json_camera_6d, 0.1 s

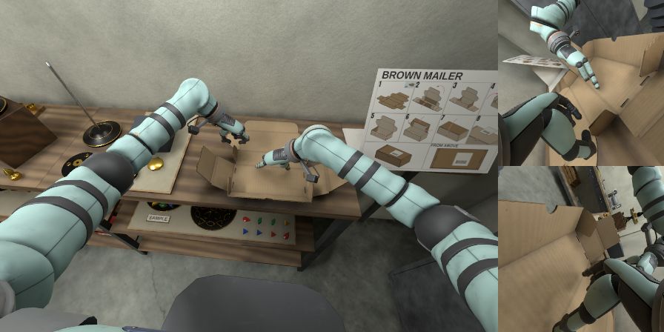R 75 3 685, 4 30 95, -100 -6 6, 60, tips 13 -10 103, 13 88 104, 5 37 63. L -46 -74 702, 1 54 84, -100 -7 6, 13, tips 14 -21 90, 14 -57 92, 5 -36 63. Base. Head 6 50. Camera 578, -1 -59 -81
{"right": {"position": [0.075, 0.003, 0.685], "rotation": [-0.078, 0.952, -0.295, -0.996, -0.064, 0.059], "gripper": 0.060, "thumb": [0.013, -0.010, 0.103], "index": [0.013, 0.088, 0.104], "middle": [0.005, 0.037, 0.063]}, "left": {"position": [-0.046, -0.074, 0.702], "rotation": [-0.092, 0.838, -0.537, -0.996, -0.072, 0.059], "gripper": 0.013, "thumb": [0.014, -0.021, 0.090], "index": [0.014, -0.057, 0.092], "middle": [0.005, -0.036, 0.063]}, "base": [0.000, 0.000, 0.000], "head": [0.105, 0.872]}

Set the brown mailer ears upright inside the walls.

{"right": {"position": [0.073, 0.009, 0.696], "rotation": [-0.078, 0.957, -0.279, -0.996, -0.065, 0.058], "gripper": 0.060, "thumb": [0.013, -0.010, 0.103], "index": [0.013, 0.090, 0.104], "middle": [0.005, 0.037, 0.063]}, "left": {"position": [-0.043, -0.067, 0.715], "rotation": [-0.090, 0.841, -0.533, -0.996, -0.071, 0.056], "gripper": 0.014, "thumb": [0.014, -0.021, 0.091], "index": [0.014, -0.057, 0.092], "middle": [0.005, -0.037, 0.063]}, "base": [0.000, 0.000, 0.000], "head": [0.104, 0.872]}
